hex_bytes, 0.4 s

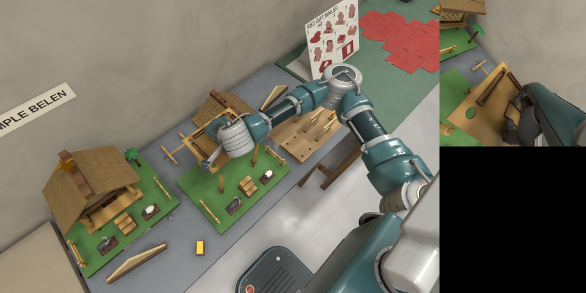R -7 669 417, 23 95 22, -67 -1 74, 20, tips 17 22 107, 17 70 108, 6 45 65, -10 43 58, -20 38 54. Base. Camera 897, -2 86 51, 100 2 0

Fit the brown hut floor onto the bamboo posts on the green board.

80072893A800800800F2E800800800800800800800800800800800800800800800800800800
